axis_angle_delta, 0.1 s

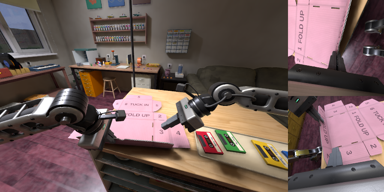R 382 -132 896, 20 67 -72, 96 -29 0, 0. L 383 69 855, 28 -24 -93, -92 22 -33, 2. Base. Camera 130 -13 1168, 87 -13 -48, -15 -99 0

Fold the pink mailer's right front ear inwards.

right position: -4.1 -1.9 0.2; rotation: 0.44 -0.07 0.89 2.2
left position: -0.3 -0.5 0.1; rotation: 0.13 0.90 0.41 6.0; gripper: 0.0
base: 0.0 0.0 0.0
